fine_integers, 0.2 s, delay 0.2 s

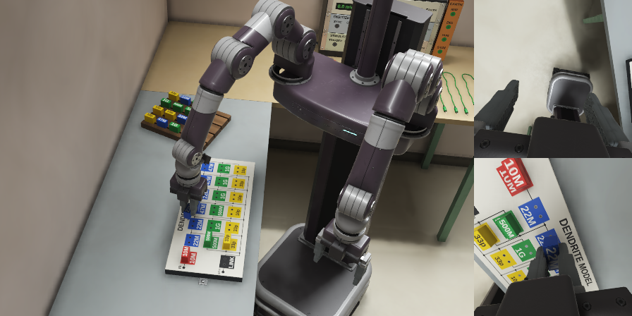R 484 -234 108, -1 0 -100, 30 -95 0, 18. L 503 242 252, 0 0 -100, 0 -100 0, 94. Base. Camera 1270 464 1270, -61 -42 -67, -60 80 4
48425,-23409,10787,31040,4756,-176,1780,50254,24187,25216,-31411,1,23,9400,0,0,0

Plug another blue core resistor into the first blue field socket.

52064,-20193,7680,30325,8269,-93,0,50261,24197,25208,-31423,0,53,9400,1,-1,1
